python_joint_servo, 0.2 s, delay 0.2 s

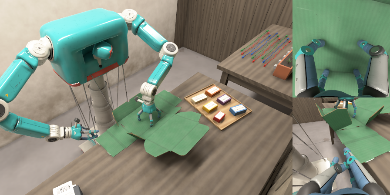R joints 46 69 -114 109 60 34 118, 284 -216 800, 33 86 -38, 58 -50 -64, 0, tips 0 22 111, 17 0 131, 0 25 130, -18 0 130. L joints 62 25 -79 86 -115 77 -138, 420 76 794, 1 0 -100, -84 54 -1, 99, tips 0 56 123, 57 0 122, 0 -56 123, -57 0 123. Torso joints 489. Base. Camera 992 -467 1676, -55 50 -67, 69 73 -2
right.servo_j([0.809, 1.204, -1.995, 1.908, 1.043, 0.593, 2.063])
right.gripper.move(0.000)
right.move_thumb(0.000, 0.022, 0.111)
right.move_index(0.017, 0.000, 0.131)
right.move_middle(0.000, 0.025, 0.130)
right.move_ring(-0.018, 0.000, 0.130)
left.servo_j([1.084, 0.444, -1.384, 1.505, -2.000, 1.341, -2.411])
left.gripper.move(0.099)
left.move_thumb(0.000, 0.056, 0.123)
left.move_index(0.057, 0.000, 0.122)
left.move_middle(0.000, -0.056, 0.123)
left.move_ring(-0.057, 0.000, 0.123)
torso.move(0.489)
base.move(0.000, 0.000, 0.000)

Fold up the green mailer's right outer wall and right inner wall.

right.servo_j([0.636, 1.063, -1.963, 1.624, 1.051, 0.818, 2.093])
right.move_thumb(0.000, 0.023, 0.110)
right.move_middle(0.000, 0.022, 0.129)
left.servo_j([1.060, 0.426, -1.400, 1.461, -2.006, 1.312, -2.436])
left.move_index(0.050, 0.000, 0.125)
left.move_middle(0.000, -0.056, 0.124)
left.move_ring(-0.039, 0.000, 0.125)
